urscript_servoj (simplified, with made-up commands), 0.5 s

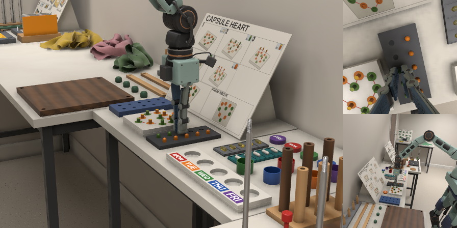R joints 29 61 18 83 -26 40 5, 576 -166 34, 1 0 -100, -9 -100 0, 9. Torso joints 438. Base. Camera -197 -1340 535, 51 80 -32, 84 -54 0
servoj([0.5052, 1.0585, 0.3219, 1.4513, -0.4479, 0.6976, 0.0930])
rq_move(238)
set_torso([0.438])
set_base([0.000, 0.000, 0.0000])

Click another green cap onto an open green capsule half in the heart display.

servoj([0.4693, 0.9851, 0.3294, 1.5015, -0.4268, 0.7195, 0.1304])
rq_move(255)
